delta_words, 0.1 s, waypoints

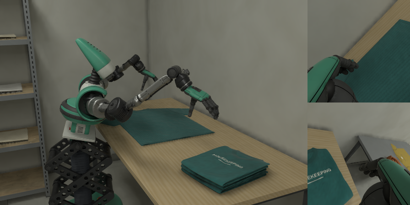R 204 404 1291, 10 99 2, 91 -8 -41, 96, tips 15 -12 123, 21 106 124, 4 106 125, -13 107 122, -28 104 102. L -30 461 2092, 0 100 0, -98 0 -19, 96, tips 15 12 123, 21 -106 124, 4 -106 125, -13 -107 122, -28 -104 102. Base. Camera 707, 0 26 97, 100 2 0

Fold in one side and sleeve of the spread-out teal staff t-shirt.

R left 2 up 3 away 2 tipaway 0 L left 2 up 1 away 2 tipaway 0 B510489500
